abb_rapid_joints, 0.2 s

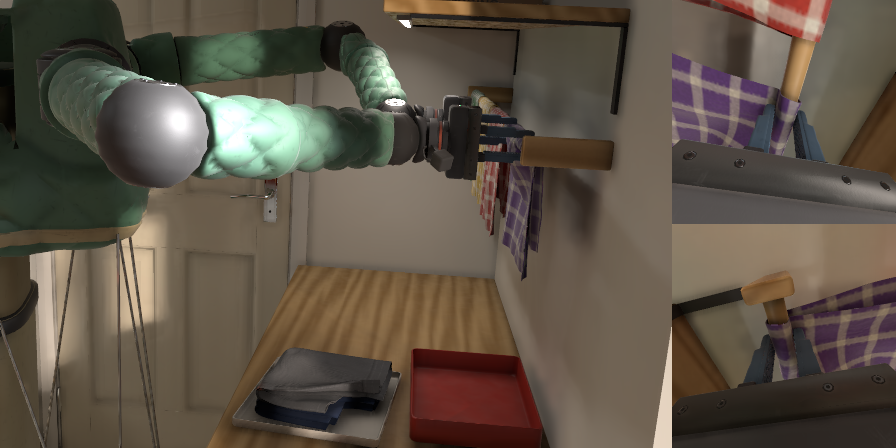R joints 93 80 -98 128 -6 -64 6, 776 -483 1370, 96 -27 0, 0 0 -100, 24. L joints 100 6 -104 101 4 -79 15, 829 -290 1370, 96 -27 -1, 1 0 100, 24. Torso joints 872. Base. Camera 250 -1641 1529, 19 95 -23, 98 -18 5
T_ROB_R: MoveAbsJ [92.9,79.7,-98.5,128.3,-6.2,-64.3,5.5], vmax, fine, tool0;
T_ROB_R: g_MoveTo 24.2;
T_ROB_L: MoveAbsJ [99.6,5.6,-104.2,101.2,3.6,-78.6,15.3], vmax, fine, tool0;
T_ROB_L: g_MoveTo 24.1;
Set_torso [871.9];
Set_base [0.0,0.0,0.0];

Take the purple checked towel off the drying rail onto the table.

T_ROB_R: MoveAbsJ [92.8,80.0,-98.4,129.0,-6.5,-64.8,5.6], vmax, fine, tool0;
T_ROB_R: g_MoveTo 21.4;
T_ROB_L: MoveAbsJ [99.7,5.7,-104.2,102.0,3.3,-79.3,15.3], vmax, fine, tool0;
T_ROB_L: g_MoveTo 21.4;
Set_base [0.1,0.2,0.0];
